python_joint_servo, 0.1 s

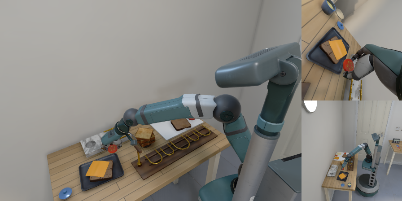R joints -61 21 89 30 -31, 371 542 99, 33 -4 -94, 9 100 -1, 27, tips 15 18 124, 15 77 125, 6 43 72. Torso joints 456. Camera -306 504 731, 84 -20 -50, -26 -96 -4
arm.servo_j([-1.057, 0.358, 1.552, 0.521, -0.539])
arm.gripper.move(0.027)
arm.move_thumb(0.015, 0.018, 0.124)
arm.move_index(0.015, 0.077, 0.125)
arm.move_middle(0.006, 0.043, 0.072)
torso.move(0.456)

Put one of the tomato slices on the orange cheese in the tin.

arm.servo_j([-1.131, 0.436, 1.485, 0.498, -0.535])
arm.gripper.move(0.012)
arm.move_thumb(0.015, 0.021, 0.125)
arm.move_index(0.016, 0.074, 0.125)
